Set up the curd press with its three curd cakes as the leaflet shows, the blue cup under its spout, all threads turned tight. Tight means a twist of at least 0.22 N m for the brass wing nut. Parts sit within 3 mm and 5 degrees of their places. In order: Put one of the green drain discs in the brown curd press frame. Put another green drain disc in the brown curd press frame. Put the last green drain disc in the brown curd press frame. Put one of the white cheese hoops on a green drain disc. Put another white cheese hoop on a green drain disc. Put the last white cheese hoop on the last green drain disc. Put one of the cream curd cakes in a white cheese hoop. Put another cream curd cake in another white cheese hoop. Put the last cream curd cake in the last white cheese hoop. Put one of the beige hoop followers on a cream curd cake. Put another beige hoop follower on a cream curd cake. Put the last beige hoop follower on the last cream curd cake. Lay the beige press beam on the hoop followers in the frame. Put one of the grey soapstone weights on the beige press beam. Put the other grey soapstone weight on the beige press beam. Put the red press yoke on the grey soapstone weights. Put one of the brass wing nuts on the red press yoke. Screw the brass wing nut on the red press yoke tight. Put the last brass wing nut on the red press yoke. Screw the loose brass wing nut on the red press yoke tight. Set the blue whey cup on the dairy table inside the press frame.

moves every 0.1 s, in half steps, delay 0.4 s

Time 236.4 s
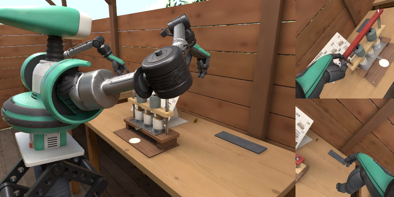C516 R546540467501600501580499559060t515509624i523584625m506584625r490540566l479539559e511521372 L456558555494600498404493472000t533422594i531391621m505460564r490462559l478463554e356536562

L537500514i498497499e533490512
L540500499i498496499
L537498484
L528500472i500495498
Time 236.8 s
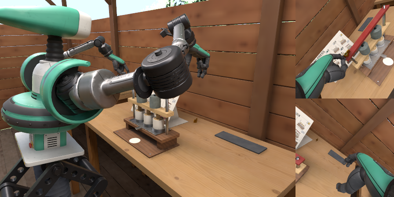C516 R546540467501600501580499559060t515509624i523584625m506584625r490540566l479539559e511521372 L458558562494600498404493472000t533422594i529395623m505460564r490462559l478463554e358536563

L516500463i502495498
L501498460i502495498
L485498461i503496499
L472498468
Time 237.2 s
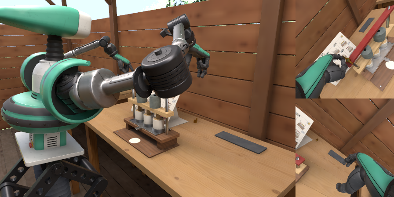C516 R546540467501600501580499559060t515509624i523584625m506584625r490540566l479539559e511521372 L465558560493600498404493472000t533422594i525393623m505460564r490462559l478463554e365535565

L463500482i503501500
L460500497i503504501
L463500512i502505502
L470500524i501504502
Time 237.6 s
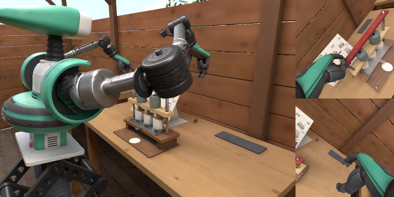C516 R546540467501600501580499559060t515509624i523584625m506584625r490540566l479539559e511521372 L463558552494600498404493472000t533422594i527385620m505460564r490462559l478463554e363535564

L480500529i499504502
L492500529i498505502
L502500524
L509500521i497504501
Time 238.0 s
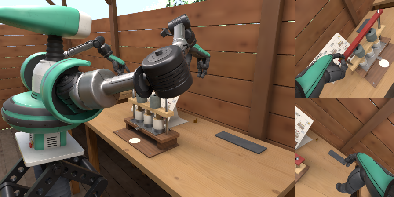C516 R546540467501600501580499559060t515509624i523584625m506584625r490540566l479539559e511521372 L456558554494600498404494472000t533422594i532386620m505460564r490462559l478463554e356536562

L515500519
L517502517
L521502515i497499500
L521502513i496497499
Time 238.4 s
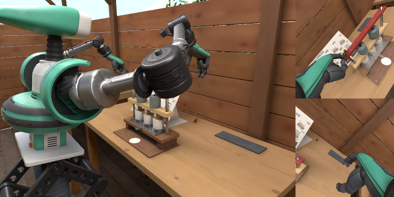C516 R546540467501600501580499559060t515509624i523584625m506584625r490540566l479539559e511521372 L456558559494600498404493473000t533422594i532392622m505460564r490462559l478463554e355536562

hold
L508502505i496492498
Li496490498
Li496488497
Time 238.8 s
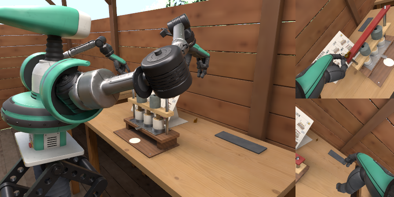C516 R546540467501600501580498559060t515509624i523584625m506584625r490540566l479539559e511521372 L459558561494600498404493473000t533422594i530400624m505460564r490462559l478463554e359536563

Li497486496
Li497484495
Li497483494
Li497482493
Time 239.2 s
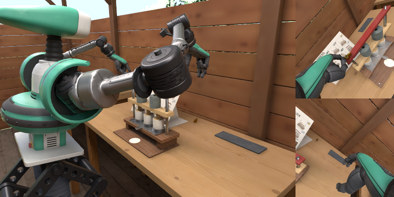C516 R546540467501600501580498559060t515509624i523584625m506584625r490540566l479539559e511521372 L460558561494600498404494473000t533422594i528401624m505460564r490462559l478463554e359536563

Li497481493
Li498481492
Li498480492
Li498480491
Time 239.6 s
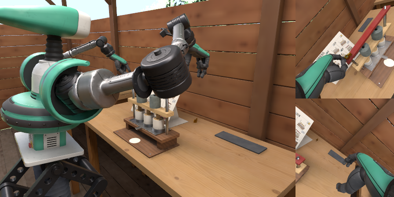C516 R546540467501600501580498559060t515509624i523584625m506584625r490540566l479539559e511521372 L459558561494600498404493473000t533422594i528399624m505460564r490462559l478463554e359536563

L502492506i498482492
L494478502
L492460501i498482491
L498442498i500482491
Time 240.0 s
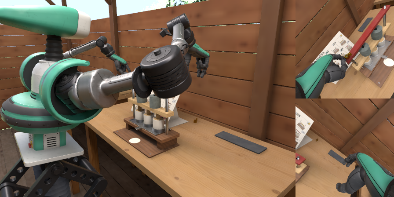C516 R545540467501600501580498559060t515509624i523584625m506584625r490540566l479539559e511521372 L459558561493600498404493473000t533422594i528395624m505460564r490462559l478463554e359536563

L502446498i500485492
L502470498i503506503
Li503514507
Li502514507
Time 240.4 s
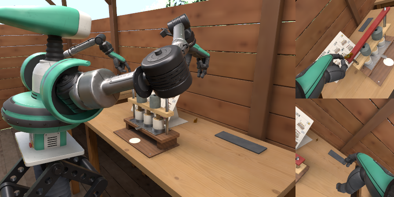C516 R546540467501600501580499559060t515509624i523584625m506584625r490540566l479539559e511521372 L457553561493600498404493473000t533422594i526382618m505460564r490462559l478463554e359535563

hold
hold
B501499495
B503498487
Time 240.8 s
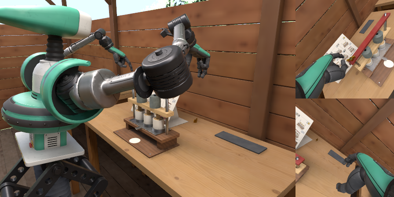C516 R546540467501600501580499559060t515509624i523584625m506584625r490540566l479539559e511521372 L458548561494600498404493472000t533422594i529387620m505460564r490462559l478463554e361534564

B505496477
B507495467
B509493457
B510492449
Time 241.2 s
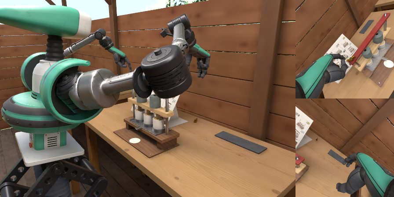C516 R547540465501600501581499558060t515509624i523584625m506584625r490540566l479539559e511521371 L460548560494600498404493474000t533422594i529390621m505460564r490462559l478463554e363534564

B512491441
L500498498 B513490433
B515489427
B516487422
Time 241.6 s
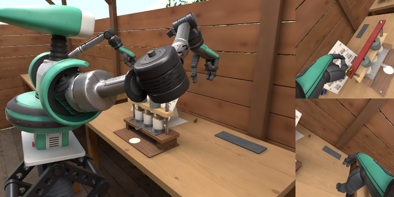C516 R553540449501600500587499549060t515509624i523584625m506584625r490540566l479539559e506521359 L477548553493600498401493485000t533422594i529390621m505460564r490462559l478463554e382534568

B517487417
B517486414
B517486413
B517486413
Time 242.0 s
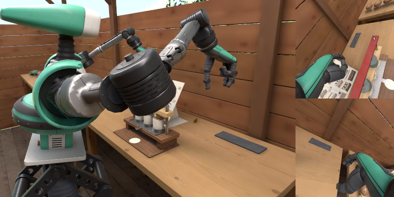C516 R558540419501600500595499530060t515509624i523584625m506584625r490540566l479539559e495521341 L505548536493600500400493505000t533422594i529390621m505460564r490462559l478463554e415534570

B517486413
B517486415
B517487418
B515488423
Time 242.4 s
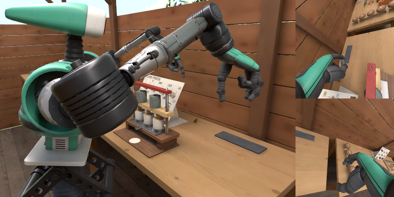C516 R557540382501600500600499506060t515509624i523584625m506584625r490540566l479539559e476521321 L534548508493600501404493529000t533422594i529390621m505460564r490462559l478463554e454534563

B514489428
B513490435
B512491442
B510492450
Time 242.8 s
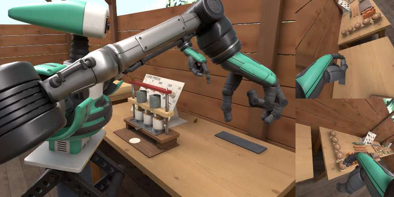C516 R549541351501600500599499485060t515509624i523584625m506584625r490540566l479539559e460521310 L553548480494600503412493548000t533422594i529390621m505460564r490462559l478463554e482534552

B509494458
B507495468
B505497478
B502498489
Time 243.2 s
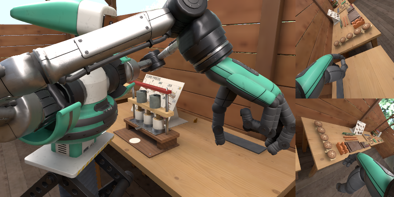C516 R537540327501600500595499468060t515509624i523584625m506584625r490540566l479539559e441521302 L563548453494600504422493562000t533422594i529390621m505460564r490462559l478463554e508534536

hold
hold
hold
hold
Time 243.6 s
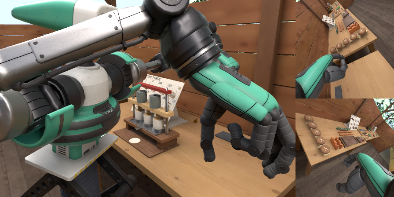C516 R530541316501600500592499460060t515509624i523584625m506584625r490540566l479539559e431521299 L567548440495600505428493569000t533422594i529390621m505460564r490462559l478463554e520534526

hold
Lt500502503m500500501
Lt499517517i499501501m500501515
Lt493543530i497503502m500487544r500500502l501500501
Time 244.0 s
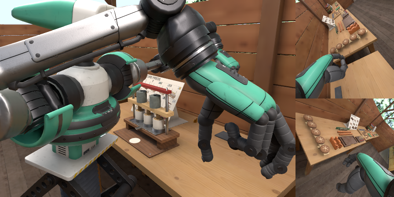C516 R530540316501600499592499460060t515509624i523584625m506584625r490540566l479539559e431521299 L567548440495600504428493569000t533422594i529390621m505460564r490462559l478463554e521534525

Lt487569527i496505503m500453557r500499505l501499503
Lt487564513i496503502m501442542
Lt488549499m501453516l500499504
Lt493526495m501474501l500499503
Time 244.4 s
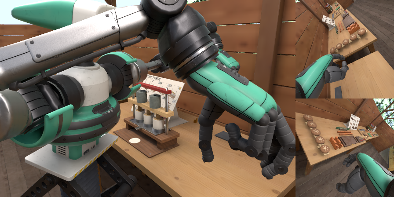C516 R530540316501600499592499460060t515509624i523584625m506584625r490540566l479539559e431521299 L567548440495600504428493569000t531439612i527391622m505461583r490462559l478463554e521534525

Lm501487500r500499501l501500501
Lm500493500r500499501l501499501
Lr500499501
Lt500501500r500499501
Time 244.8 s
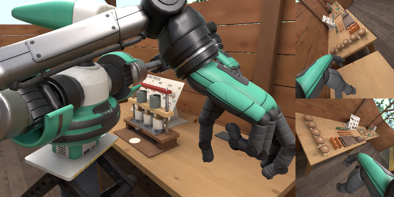C516 R530540316501600499592499460060t515509624i523584625m506584625r490540566l479539559e431521299 L567548440495600504428493569091t517505625i524394624m506403625r490461564l478462558e521534525

hold
L501504510500496500500t500489502i500504501m500505500r500500501
L502514534500488500500t500483502i500510501m500510500
L504526560500476500500t500484501i500512501m500512500
L505534580500468500500t500489500i500512500m500512500
L506538586500462498500t500489500i500511500m500512500
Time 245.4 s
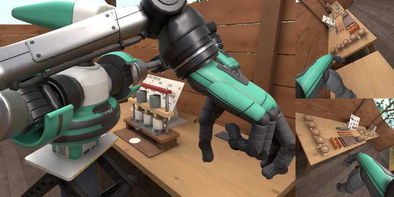C516 R530540316501600499592499460060t515509624i523584625m506584625r490540566l479539559e431521299 L567548440495600504428493569096t515512623i523394624m506394625r490460566l479461560e520534525

L506536584500460498500t500486500i500511500m500512500
L505534578500460500500t500486500i500511500m500512500
L507532574500460500500t500489500i500511500m500512500
L507532572500460498500t500498500i500512500m500512500
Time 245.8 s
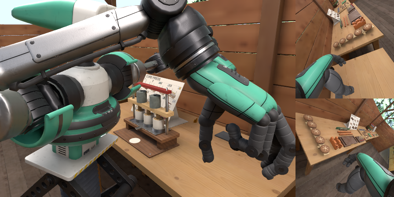C516 R530540316501600499592499460060t515509624i523584625m506584625r490540566l479539559e431521299 L568553452494600503417494555069t515493624i523409626m506409625r490460566l479461560e509536534

L505532570500460498500t500498500i500505500m500505500
L502530566502460500500t500498500i500505500m500504500
L500530564502460500500t500495499i500502499m500502499r500500499l500500499
L500530562502460500500t500499500i500502500m500501500r499500500e467506510
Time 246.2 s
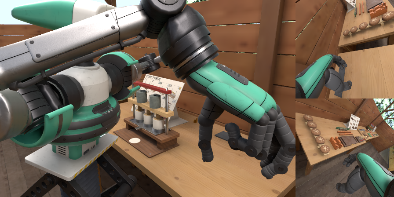C516 R530540316501600499592499460060t515509624i523584625m506584625r490540566l479539559e431521299 L570561468495600501405495529039t515478625i523424626m506424625r490460566l479461560e498537540

L500530560500460498500t500496499i500503499m500502499r500500499
L500530558500460498500t500501500i501500500m500500501r500500501
L498530558502460500500
L496530558502460500500i500499501l500500501
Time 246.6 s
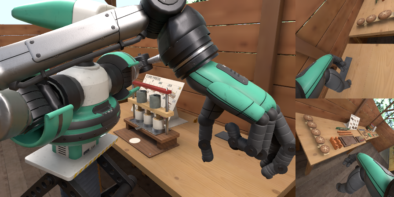C516 R530540316501600499592499460060t515509624i523584625m506584625r490540566l479539559e431521299 L570567482495600500400495501030t515475624i523430625m506430625r490460566l479461559e489538542

L496530558502460498500
L496530556502460498500
L496530554502460500500
L496530554500462500500
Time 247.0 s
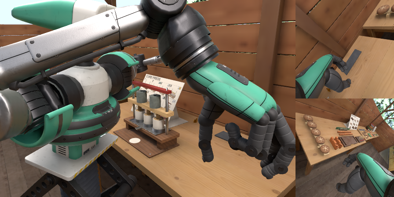C516 R530540316501600499592499460060t515509624i523584625m506584625r490540566l479539559e431521299 L570573492496600498403496477030t515475624i524431625m506430626r490460566l479461559e485538543

L494532557500460500500
L494532557502460500500e496506500
L496532554502460500500e496504502
L498530554502460498500
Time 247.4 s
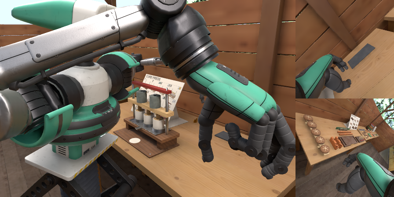C516 R530540316501600499592499460060t515509624i523584625m506584625r490540566l479539559e431521299 L570580505497600498415497447031t515476624i524431626m506430626r490460567l478461560e480537544

L496530556502460500500
L498530558502460500500
L498532558502460500500
L500532560502460500500
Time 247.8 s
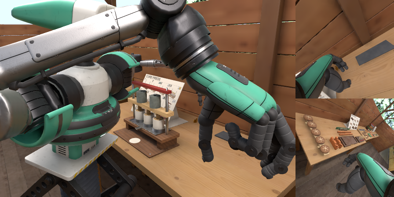C516 R530540316501600499592499460060t515509624i523584625m506584625r490540566l479539559e431521299 L569586516499600497433497426031t515476624i524431626m506430626r490460567l478461560e479537544

L500530560502460500500
L500532562502460500500
L502532564502462500500
L504532566502460500500
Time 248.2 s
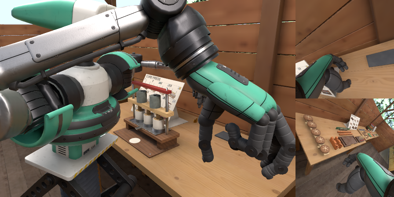C516 R530540316501600499592499460060t515509624i523584625m506584625r490540566l479539559e431521299 L569592527499600498453498412031t515476624i524431626m506430626r490460567l478461560e480537544

L505532570502460500500
L505536572502460500500
L505538576502460500500
L505540578502460500500
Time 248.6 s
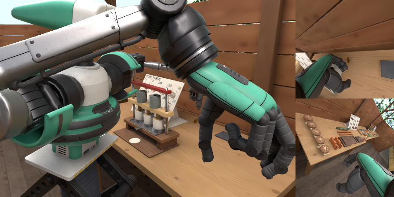C516 R530540316501600499592499460060t515509624i523584625m506584625r490540566l479539559e431521299 L569599539500600498480498402031t515476624i524431626m506430626r490460567l478461560e484537544

L505542582502462500500
L505544576502466500500
L506542558502476498500
L505534538502486498500
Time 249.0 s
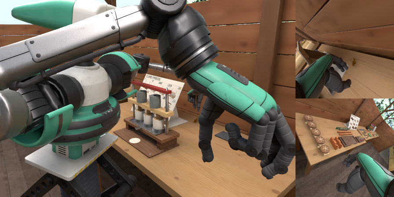C516 R530540316501600499592499460060t515509624i523584625m506584625r490540566l479539559e431521299 L570606554500600499508499400031t515476624i524431626m506430626r490460567l478461560e490538542

L501518518
hold
hold
hold
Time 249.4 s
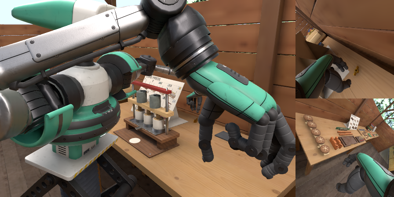C516 R530540316501600499592499460060t515509624i523584625m506584625r490540566l479539559e431521299 L572616570500600500532499405031t515476624i524431626m506430626r490460567l478461560e499540539

hold
hold
hold
L502500498
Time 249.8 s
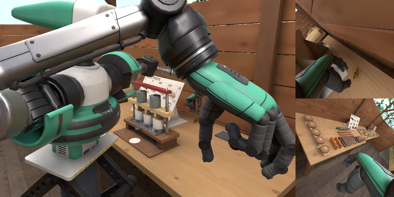C516 R530540316501600499592499460060t515509624i523584625m506584625r490540566l479539559e431521299 L572617571501600500533500406031t515476624i524431626m506430626r490460567l478461560e499541539

hold
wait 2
L505522514500502500500
L510546527
L508564526
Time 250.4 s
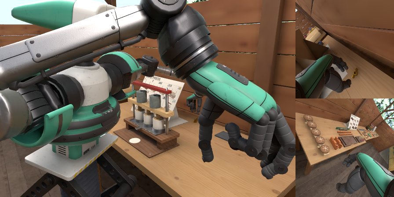C516 R530540316501600499592499460060t515509624i523584625m506584625r490540566l479539559e431521299 L572617571501600500533500406031t515476624i524431626m506430626r490460567l478461560e500541539

L505566514500502500500
L500556504
L500540500
L498522500
